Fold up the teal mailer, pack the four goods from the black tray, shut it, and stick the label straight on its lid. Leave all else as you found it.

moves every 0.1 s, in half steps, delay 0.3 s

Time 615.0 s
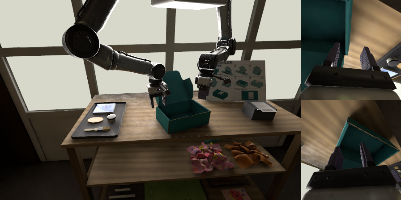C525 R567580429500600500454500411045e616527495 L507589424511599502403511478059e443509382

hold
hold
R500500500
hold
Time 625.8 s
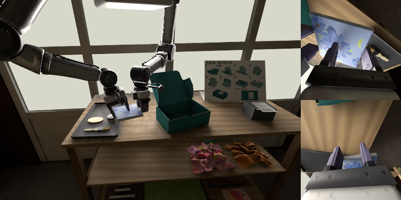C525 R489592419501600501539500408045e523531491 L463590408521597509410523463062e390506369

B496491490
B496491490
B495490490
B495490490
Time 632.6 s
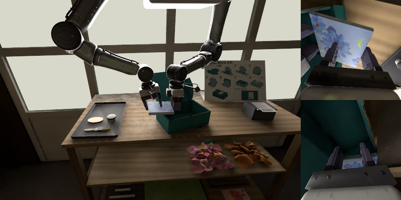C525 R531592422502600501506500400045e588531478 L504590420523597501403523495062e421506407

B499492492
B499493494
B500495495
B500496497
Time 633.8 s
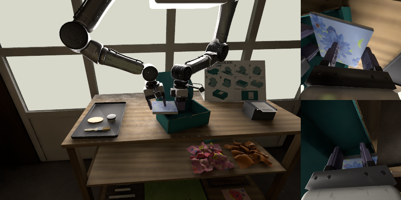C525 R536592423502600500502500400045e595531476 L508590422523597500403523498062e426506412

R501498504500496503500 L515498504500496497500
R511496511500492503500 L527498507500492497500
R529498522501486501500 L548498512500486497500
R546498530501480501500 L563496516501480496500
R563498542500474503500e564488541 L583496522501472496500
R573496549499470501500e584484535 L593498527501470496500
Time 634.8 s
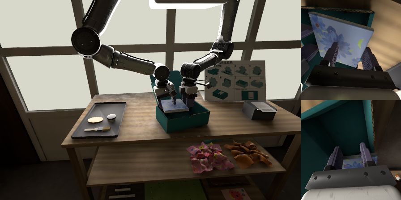C525 R550592432502600501521501402046e609529485 L523590426522597505405523480062e440513407

R504498504499494501500 L520496509501494496500
R497498500
L508498506
hold
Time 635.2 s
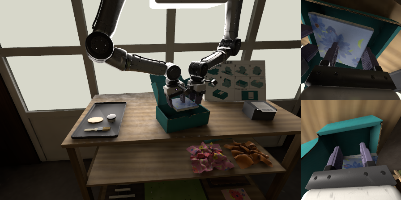C525 R560592438501600501533500406046e619525490 L534590428522597507408523468062e450516404

hold
hold
R492510497500502503500 L506510509503502497500
R492524497500504503500 L504524510501504496500
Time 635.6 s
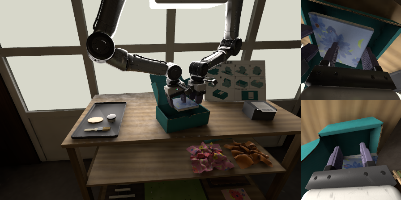C525 R561592439502600501534500406046e620525490 L535590429522597508409523467062e451516404

R493542498 L504542510
R493556498 L506554509e515516521
R493562498 L506562506501500499500e521518522
R494564497499500501500 L507564504e525518520
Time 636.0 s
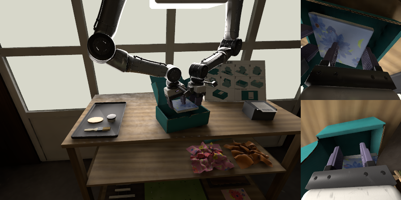C525 R560595439501600501533501405046e620525489 L534593429522597507408523468062e451517405

R494562497 L507564504e527518519
R494560497 L507560504
R493550498 L506548506
R496536499 L504534504
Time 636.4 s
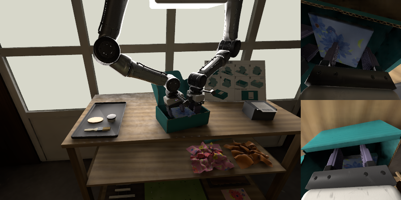C525 R560609439501600501532501405046e617527486 L534606429522597507408523469061e455520409

R503518500 L499518501
R508504503 L492506500
R510498502 L490500498
R506500503
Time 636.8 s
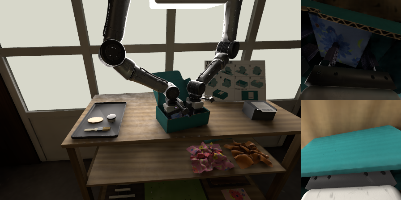C525 R560618439501600501533501405045e613528483 L534616429522597508408523469061e459522412

hold
hold
hold
hold
hold
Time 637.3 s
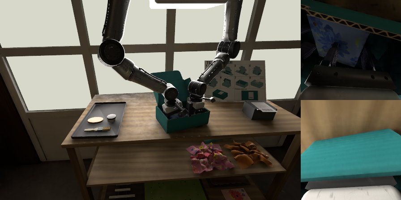C525 R562618439501600501533500405045e615528483 L533616429523597508408524469060e458522411

hold
L499500501
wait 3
R500494500 L500482500
R500488500 L500460500
R499478501e503496511 L501430499e468482487
R499470501 L500406500e459478484
R499458501 L493392498500504500500e452472480
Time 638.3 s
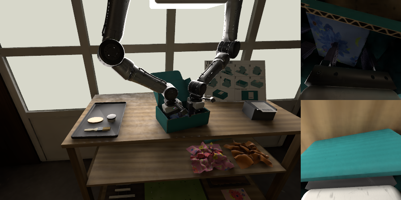C525 R562618439501600501533500405045e615528483 L533615429523597508408524469060e458522411

R500450497 L479394490501512501500e445470481
R500442497 L441422474504534504500e421464502
R499442501 L400456458504556507500e396456523
R496440501 L371484450506570509500e385448537
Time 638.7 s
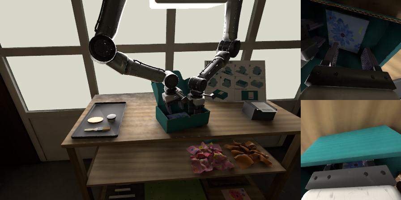C525 R562612440501600501533500405045e617527486 L532597429523597508408524469060e450517408

R497442500 L362496450508574509521e389442544
R506442500500502500500 L359504461508574509500
R511442506500504500495 L355508477506574509500
R520444512500508500500 L353512498506570509500
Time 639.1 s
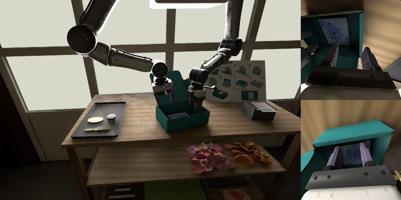C525 R561599439500600501533501405045e620525489 L515586422521598503402521503060e431509410

R531448517500512500500 L356512515506566509500
R545456523500518500500e555474514 L358514529506562509500e435438560
R555462528501522499500e563468514 L361516538506560509500
R560466531501522499500e569462511 L359518542506560509500
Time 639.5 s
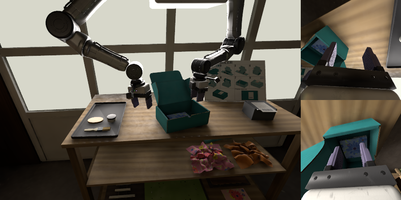C525 R563587440500600500530500405045e625523491 L486587416515599499416514552073e411495420

R559468529500522500500e572458508 L359516539504558507500
R555472528501522501500e568458507 L361516540504558507500
R549474525500520500500 L361514543506558506500
R541480519500516500500 L369514541506556506500
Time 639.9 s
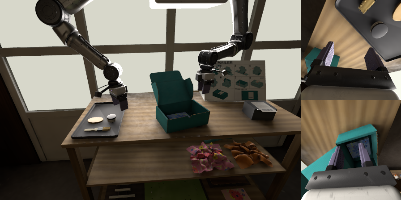C525 R574579446501600501516500401040e638517493 L456590423508600497446507584081e399483431

R532484516500512500500 L379512536504550507500
R521490510500508500500 L412510527503538506500
R513494507 L443506516503524503500
R506496503500502500500 L473504507501512501500
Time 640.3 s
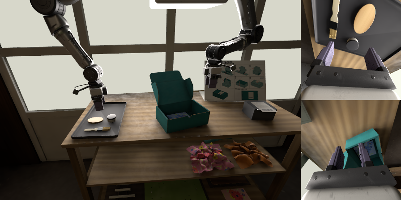C525 R584573451500600500502500400040e650508494 L428593431503600498484502599081e393472437

hold
L500500500
hold
L500502500500498500496
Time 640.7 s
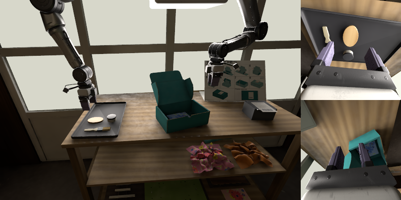C525 R587572453500600500498500400040e654505494 L414595434501600500504500600081e392470439

L506512500
L510524499500496500500
L516546499501494501500
L518564499501492501500
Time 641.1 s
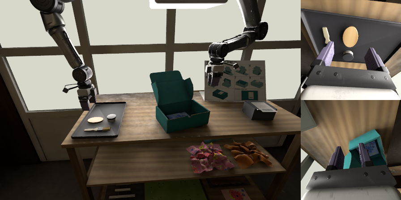C525 R587572453500600501498501400040e654505494 L414595434500600500503500600081e392470439

L517574500500494500500
L510572502
L503560500
L501546499499500501462
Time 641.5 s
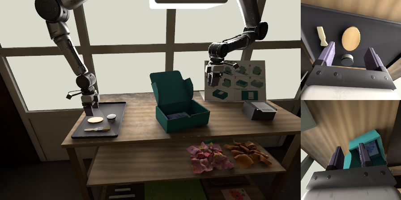C525 R587572453500600500498501400040e654505494 L417605434500600500499500600077e395478439

L500528500
L499514501
hold
L500502500
